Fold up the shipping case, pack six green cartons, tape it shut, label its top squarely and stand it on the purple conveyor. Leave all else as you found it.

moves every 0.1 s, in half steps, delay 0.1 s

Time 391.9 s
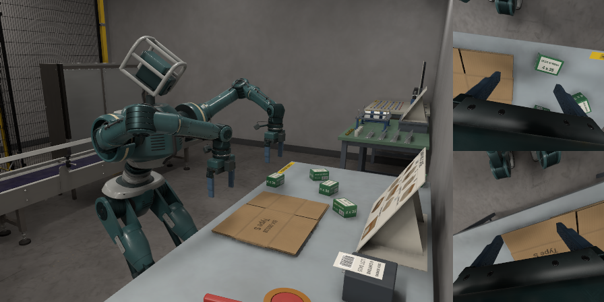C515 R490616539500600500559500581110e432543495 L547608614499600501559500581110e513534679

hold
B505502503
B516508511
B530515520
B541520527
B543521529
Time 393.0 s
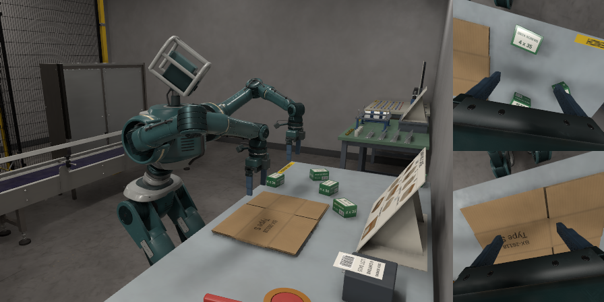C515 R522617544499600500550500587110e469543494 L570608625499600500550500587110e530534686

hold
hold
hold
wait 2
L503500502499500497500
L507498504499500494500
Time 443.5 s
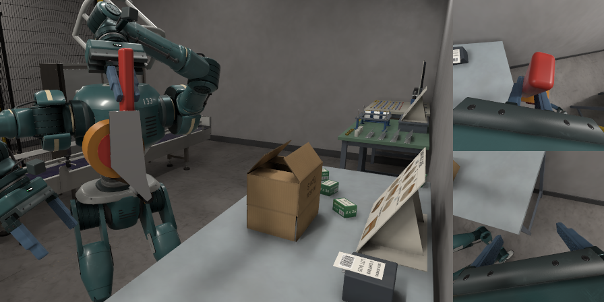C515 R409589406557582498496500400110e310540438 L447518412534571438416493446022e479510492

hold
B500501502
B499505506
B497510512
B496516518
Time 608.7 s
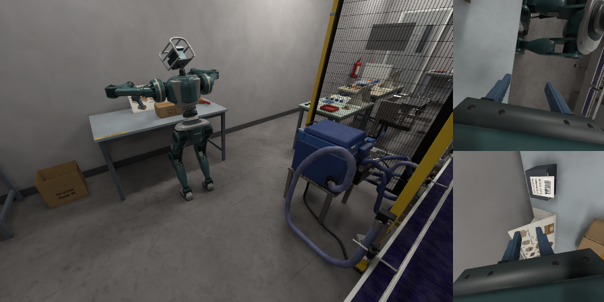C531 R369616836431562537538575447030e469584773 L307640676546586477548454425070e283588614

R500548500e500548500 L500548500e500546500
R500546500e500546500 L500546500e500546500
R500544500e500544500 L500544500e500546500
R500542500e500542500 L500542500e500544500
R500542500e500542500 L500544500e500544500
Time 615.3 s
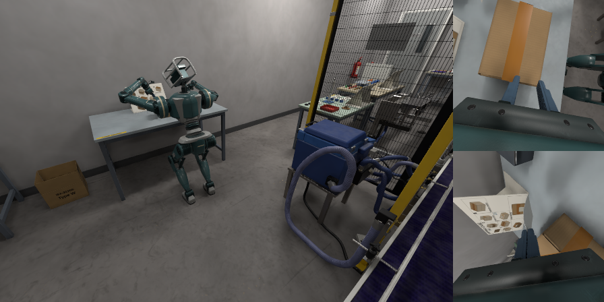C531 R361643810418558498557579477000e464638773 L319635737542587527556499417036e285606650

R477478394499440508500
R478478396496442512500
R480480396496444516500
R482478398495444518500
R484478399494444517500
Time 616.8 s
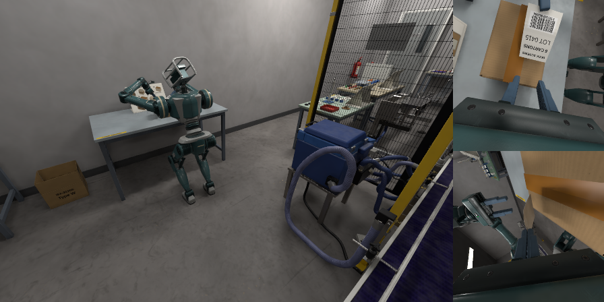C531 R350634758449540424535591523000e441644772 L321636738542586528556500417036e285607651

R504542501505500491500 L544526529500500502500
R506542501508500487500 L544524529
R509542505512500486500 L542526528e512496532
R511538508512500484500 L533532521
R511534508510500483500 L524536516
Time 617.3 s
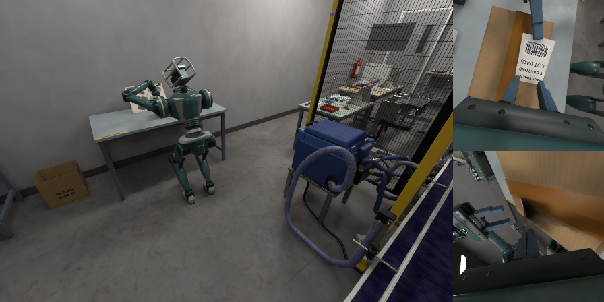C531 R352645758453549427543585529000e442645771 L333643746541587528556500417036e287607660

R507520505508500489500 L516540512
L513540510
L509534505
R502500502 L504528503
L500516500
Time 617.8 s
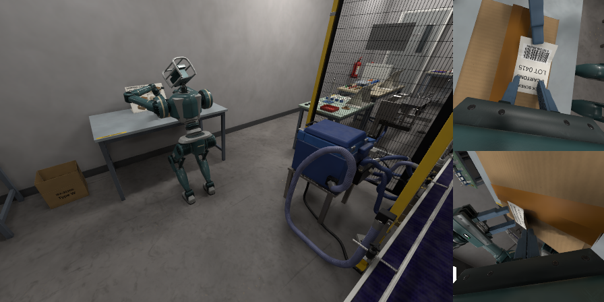C531 R353650759457557430550580534000e442644772 L337653749541587528556500417036e288611663

hold
hold
R502500502500500500514
R502500502500500500509
hold
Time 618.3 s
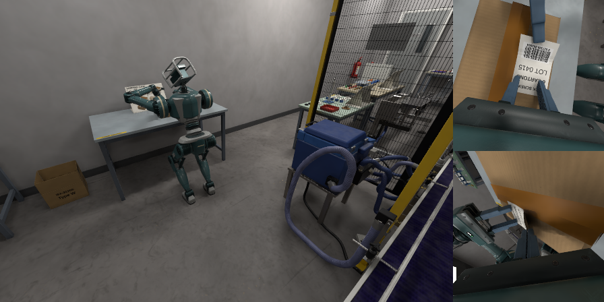C531 R353650759457557430550580534004e443644772 L338654749541586528556500417036e288611663

hold
R505492509
R513480522
R523462540502500502500
R533442553503498505500
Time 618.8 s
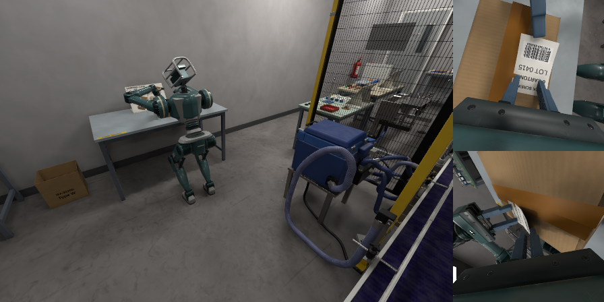C531 R355647763457557430550580534008e443641773 L338654749541586528556500417036e288611663

R539444556512490516540
R541468552526480532540
R542492548536474544540 L502496502
R540502546540472548540 L507478505
R533514539542472546540 L518468513
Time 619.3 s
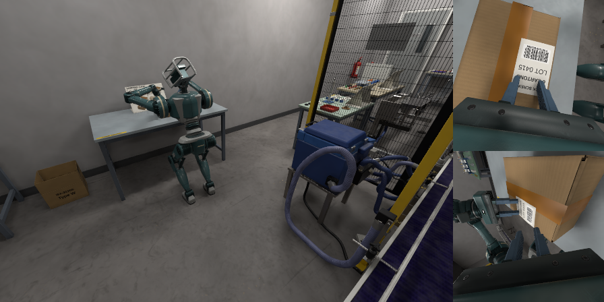C531 R366638777452559436521579557031e450638774 L338653749541587528556500417036e288610664

R524530530544472545540 L529480520
R517544523544470543540 L533498525
R514552518547468541536 L529514522
R512556518549468539500 L520524513
R512556516547468537500 L511526506
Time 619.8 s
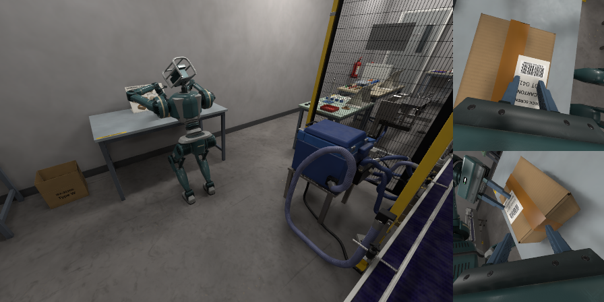C531 R372647783444563446478552583072e457643773 L345651754541587528556500417036e292609670

R512556516547470537500 L504520503
R512556516549470537500
R508544513538476530500 L504498503
R503520508518488515500 L507480505
R502504502504496503500 L516470512
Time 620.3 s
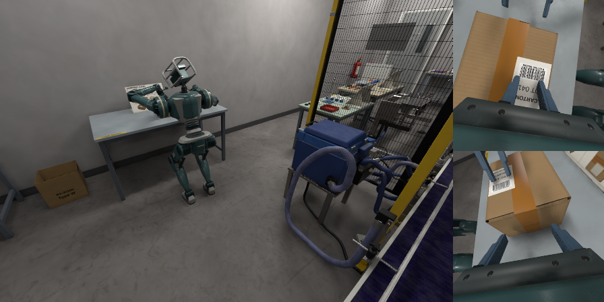C531 R375661788436564458445500583090e466652769 L347654755541587528556500417036e292610672

L527478520e519480523
L533498523
L529514520
R498500500 L520522513
L509524505
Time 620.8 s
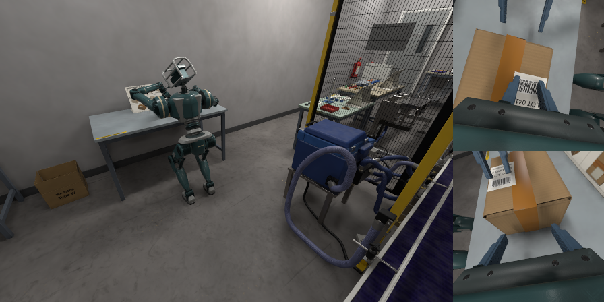C531 R375661788437564457444500583090e466652769 L353651759541587528556500417036e296608677

L504520503
hold
L500508500
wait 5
R500502502
hold
hold
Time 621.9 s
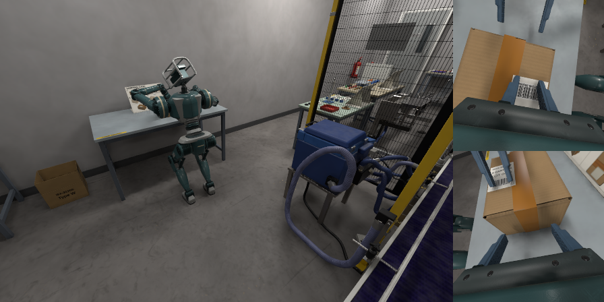C531 R375661788437564457444500583090e466652769 L354654760542587528556500417036e297609678

hold
L475478490502500498540
L447452476505500495540
L420456464508500489540
L405484458508502487540
L395498457510502485534
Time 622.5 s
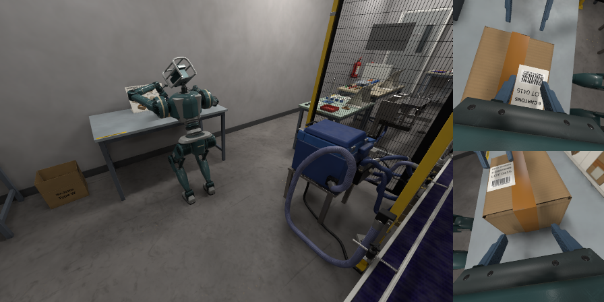C531 R375661788437564457444500583090e466652769 L344647756545584531556500417056e291610670

L395498455510500485500
L397502455508500485500e474528426
L399510457508500485500e481526433
L406530462510500485500
L418552466510500485500
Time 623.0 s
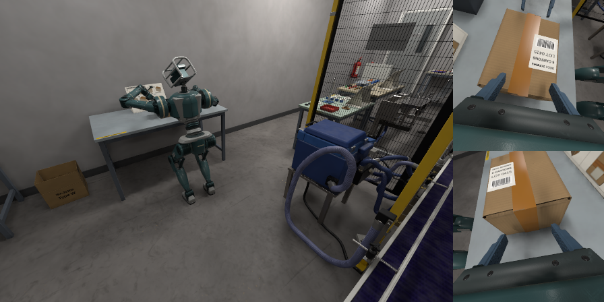C531 R375661788437564457444500583090e466652769 L316647744556573538556500417090e282618649

L443564476510500487500
L466562485507500491500
L485538494
L496514499
hold
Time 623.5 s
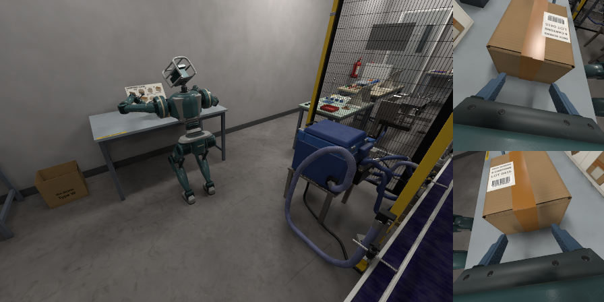C531 R375662788437564457444500583090e466652769 L302661739563564543556500417090e281628641

hold
L500500500
hold
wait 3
R485508490 L514506512
R470514482 L529514522500500498500
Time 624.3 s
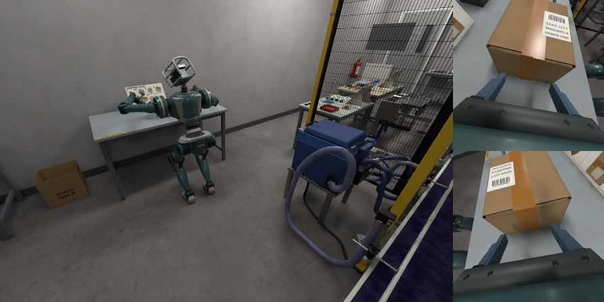C531 R374662787436564457444500583090e465652769 L303662740563565543556500417090e281628642

R465514479 L535516525
R467510479 L533510523
R473504480 L529504520
R480502485 L524502518
R486500486 L516500512
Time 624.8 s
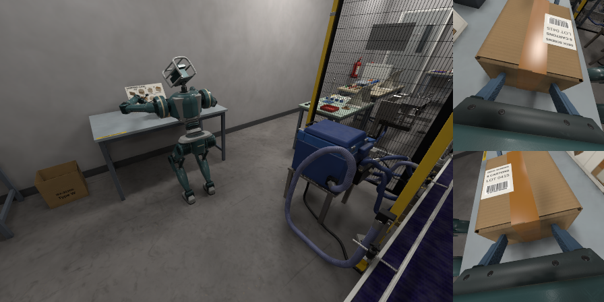C531 R367664783437565458445500583090e462654768 L310664744564564543556500417090e282630646

hold
hold
R486486486497498504500 L516486512
R486472486 L516472512e499482506
R486458486 L517458510e499480504
R486456484 L517454508
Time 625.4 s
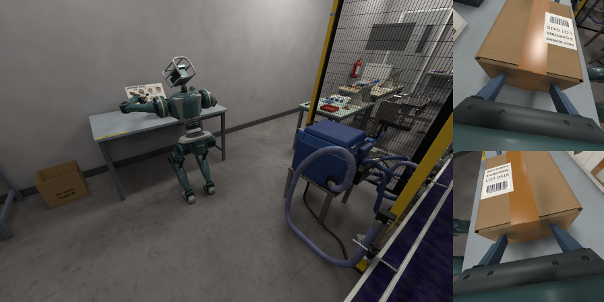C531 R367663784437566458445500583090e461653769 L310663745563566542555499417090e282628647

R484454486 L517454510
R486462486 L517460510
R486472486 L519470511
hold
L517490510
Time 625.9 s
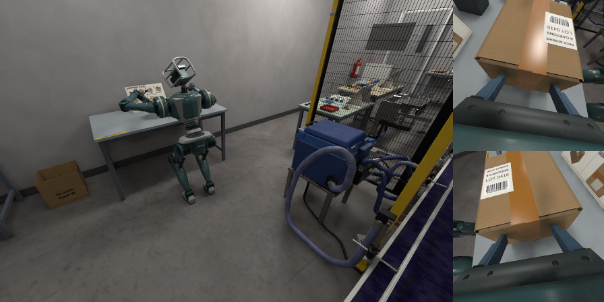C531 R367654784437566458445500583090e459649771 L310654744563566542556499417090e282625647

hold
hold
B499500501
B498501503
B497502506
B495503508
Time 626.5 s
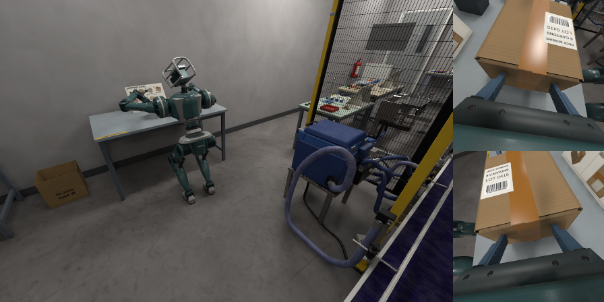C531 R366654782438566458444500583090e458649770 L309654743562566542556499417090e282624645

B494503510
B493504511
B492504512
B491504513
B491504514
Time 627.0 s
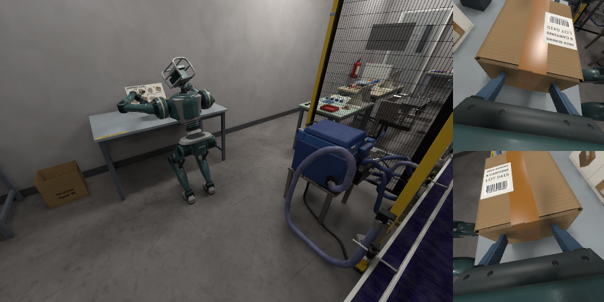C531 R361654777440566455441500581090e455649768 L306654735561566544559499420090e283624637

B491505514
B491505514
B492505513
B493504512
B493503511
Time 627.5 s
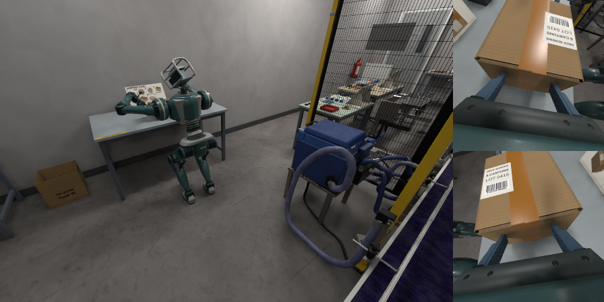C531 R355654768442566452437500577090e449649764 L303654723558566548564499423090e285624623

B494503509
B496502506
B497501504
R488492484
B499501502
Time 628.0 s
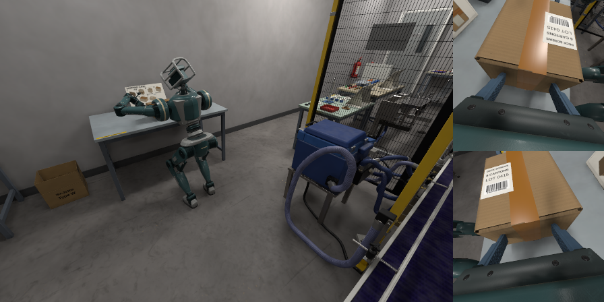C531 R354654764443566451435500576090e447649763 L302654718557566549565499424090e286625618

L516492512 B499501503
B497502505
B495502507
B494503509
B493504511
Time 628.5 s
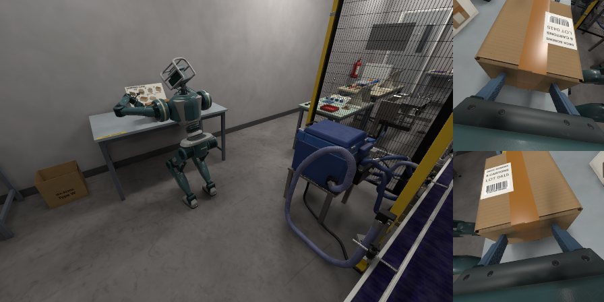C531 R351654761444566450433500574090e445649761 L301654714556566550567499426090e287625613

B492504512
B492504513
B492505514
B491505514
B491505514
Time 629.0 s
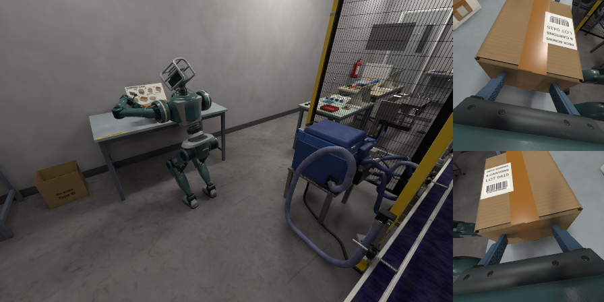C531 R347654753447566447430501571090e441649759 L298654704554566553570499429090e289625604

B491504513
B492504512
B493504511
B494503510
B496502508
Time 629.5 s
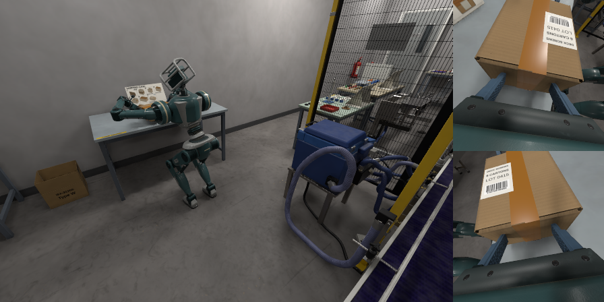C531 R343654745449566445427500568090e437649755 L297654694551566555574499432090e293625593

B497502505
hold
B499500501
B499500502
B497501505
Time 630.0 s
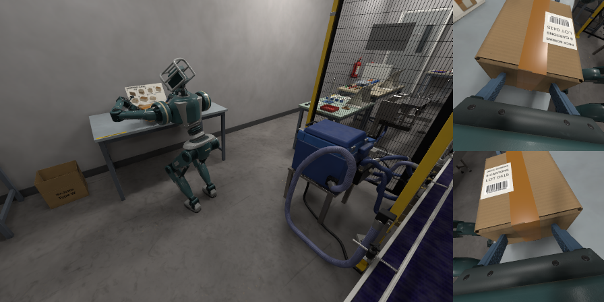C531 R342654743450566444426500567090e435649753 L297654691550566556575499433090e294625589

B496503507
B494503509
B493504510
B492504512
B492504513
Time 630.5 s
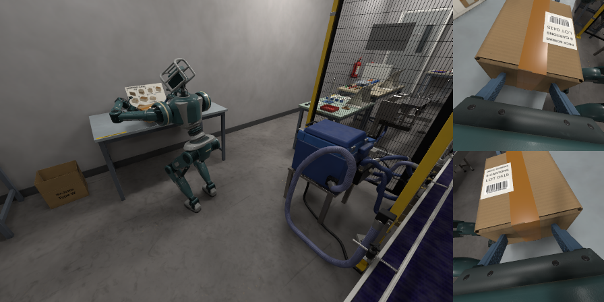C531 R340654737452566442424500565090e433649751 L296654684549566557577499436090e296625584

B492504514
B491505514
B491505514
B491505513
B492504512
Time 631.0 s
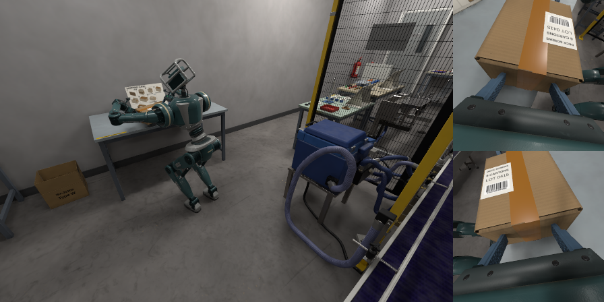C531 R336654728455566440420500560090e428649747 L295654672546566560580499440090e301625572

B493503511
B494503510
B495503508
B496502506
B498501504
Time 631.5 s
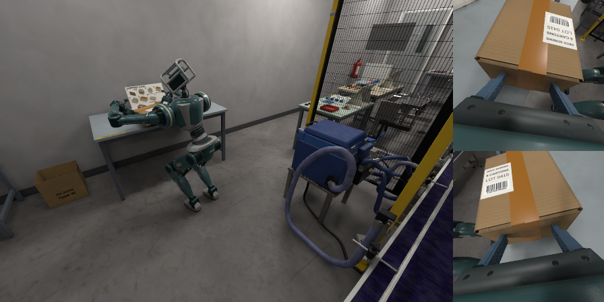C531 R334654721457566438418500558090e425649743 L295654664543566562582499443090e305625564

hold
B499501501
B498501503
B496502506
B495503508
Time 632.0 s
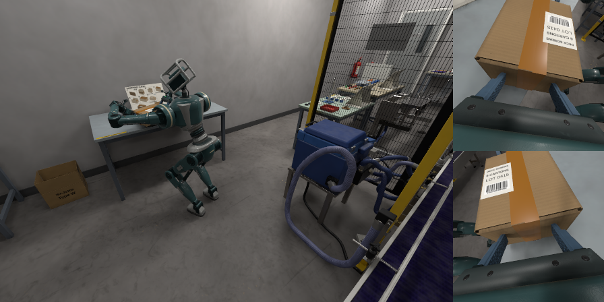C531 R333654719458566438418500557090e424649742 L295654662543566562583499444090e306625562

B493504510
B493504512
B492504513
B491504513
B491504514
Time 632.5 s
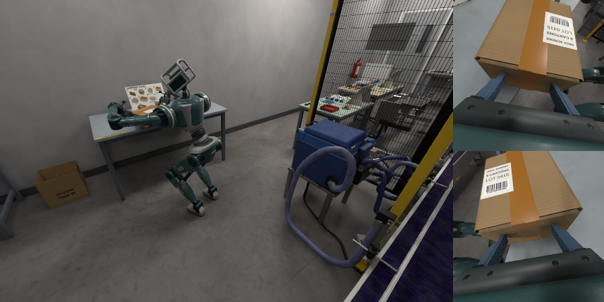C531 R331654712460566436415501553090e421649739 L295654652540566564585499447090e310625553

B491505514
B492505514
B492504513
B492504512
B493504510
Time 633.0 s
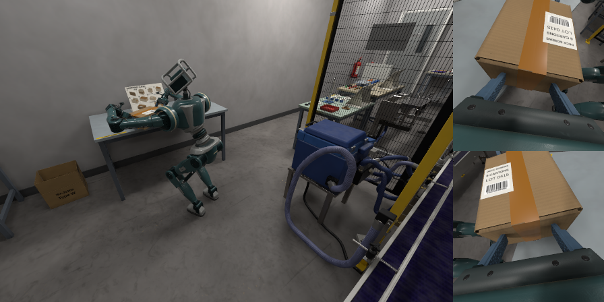C531 R329654701464566434412500548090e417649733 L297654640536566566588499452090e317625541

B495503508
B496502506
B497501504
hold
B499500502
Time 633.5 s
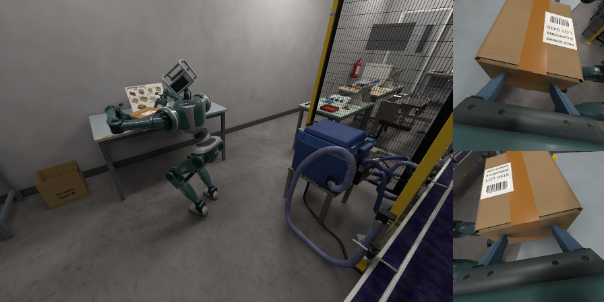C531 R329654697465566433411500546090e416649731 L297654636535566567589499454090e320625537

B499501503
B497502505
B495503507
B494503510
B493504512
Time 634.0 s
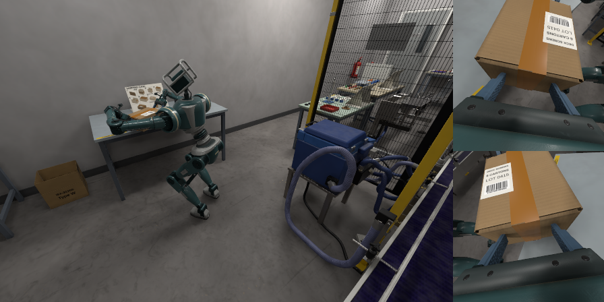C531 R328654694467566433411500545090e415649729 L298654632534566567590499456090e322625534

B492504513
B491504513
B491505513
B491505514
B491505514
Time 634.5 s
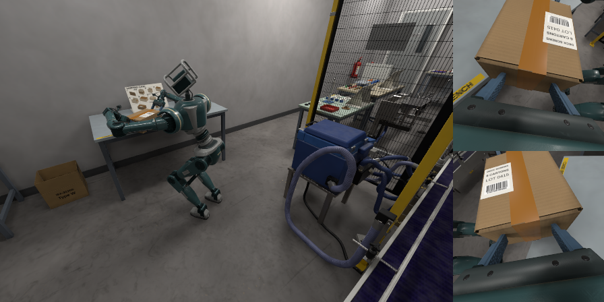C531 R327654685470566431409500540090e412649724 L300654621530566569592499460090e328625525

B492504513
B493504512
B493503511
B494503509
B495502507
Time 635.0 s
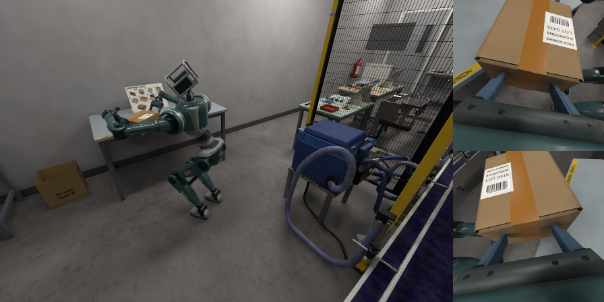C531 R326654675473566430407500536090e409649719 L302654610527566570594499465090e336625515

B497502505
hold
B500500501
B499500502
B497502504
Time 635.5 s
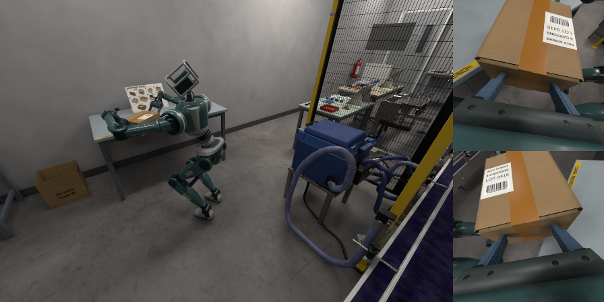C531 R326654674474566429406500535090e408649718 L303654608526566571594499466090e338625513

B496503506
B495503509
B493503510
B492504511
B492504512
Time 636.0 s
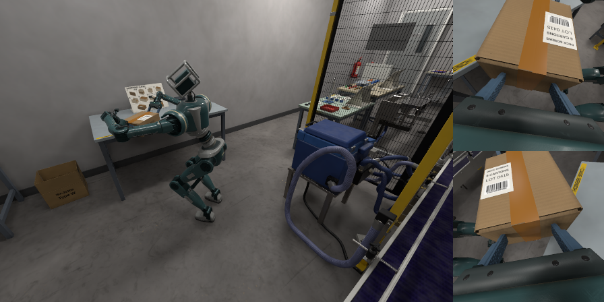C531 R326654668476566429405500532090e407649715 L305654602524566571595499468090e342625509

B492504514
B491504514
B491505514
B491505514
B491505514
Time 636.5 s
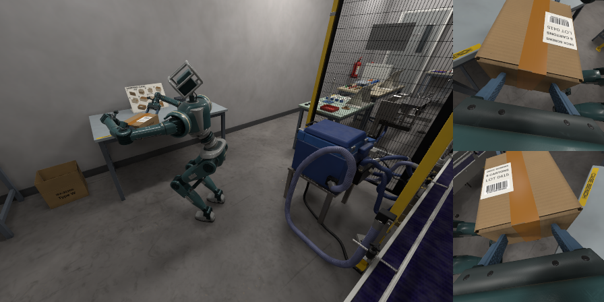C531 R326654657480566427404500527090e404649708 L309654590520566573597499474090e352625498

B492504513
B493504512
B493504511
B494503510
B495502508
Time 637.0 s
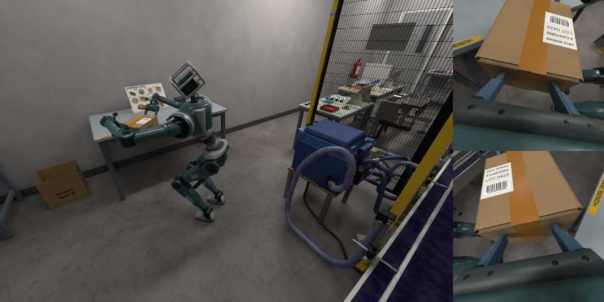C531 R326654649483566427403500523090e402649704 L312654581517566573598499478090e358625492

B497502505
B498501503
hold
hold
hold
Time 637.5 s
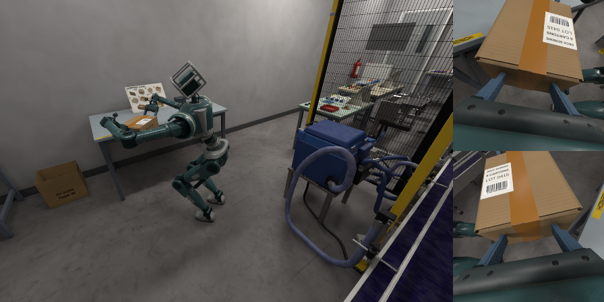C531 R327654647484566426402500521090e402649702 L313654579516566574598499479090e361625490

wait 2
B500501501
B499502504
B499503507
B499504509
B498506511
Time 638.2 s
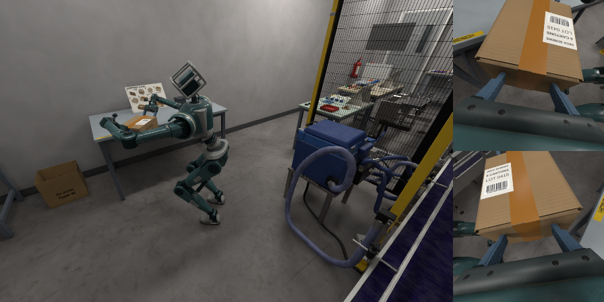C531 R326654643486566426402500519090e400649700 L313654575515566574598499481090e363625487

B498507513
B498508515
B497508516
B497508517
B497508517
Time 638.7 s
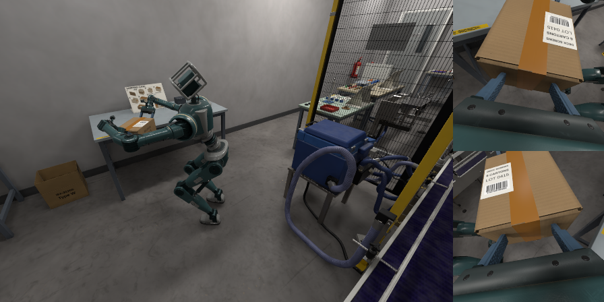C531 R323654632490566426401500514090e394649693 L315654563510566575599499487090e369625478

B498508516
B498508515
B498507514
B498506512
B498505510
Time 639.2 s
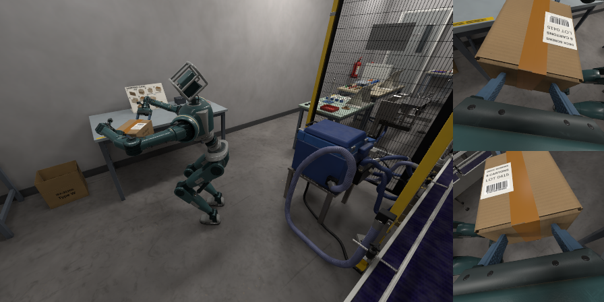C531 R321654621494566425400500509090e389649686 L317654552507566575600499492090e375625471

B499504508
B499503505
B500501503
hold
B500501503
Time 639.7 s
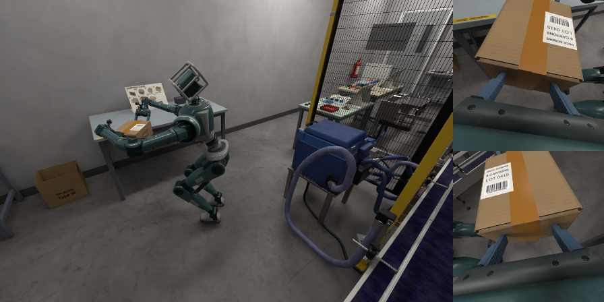C531 R321654617495566425400500506090e387649683 L318654548505566575600499494090e378625467

B499503506
B498505509
B498506511
B498506512
B498507514
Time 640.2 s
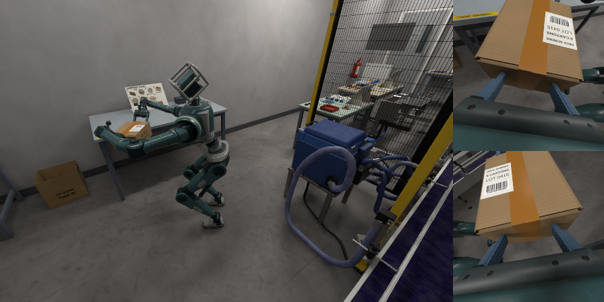C531 R320654611498566425400500503090e385649679 L319654542503566575600499497090e381625463

B498508515
B497508516
B497508517
B497508517
B498508516
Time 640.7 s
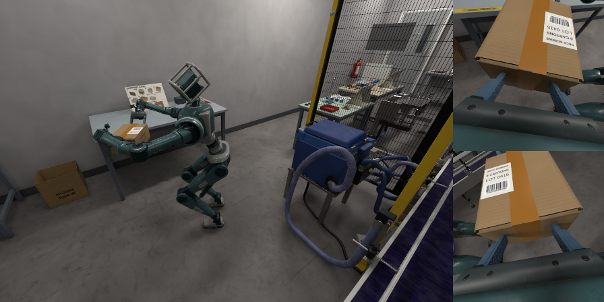C531 R320654599502566425400500497090e380649671 L323654530498566575600499503090e389625455

B498508514
B498507513
B498505511
B499504509
B499503506
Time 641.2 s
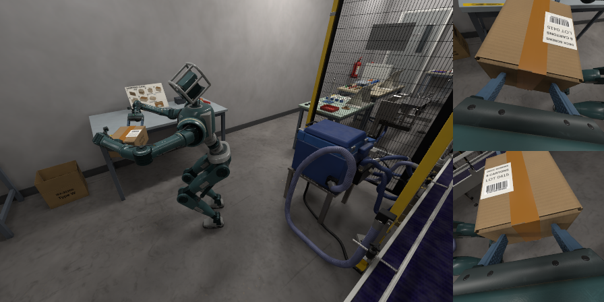C531 R320654588506566425400500493090e376649663 L326654519494566575600499508090e397625448

hold
B500501501
B500501502
B499502505
B499504508
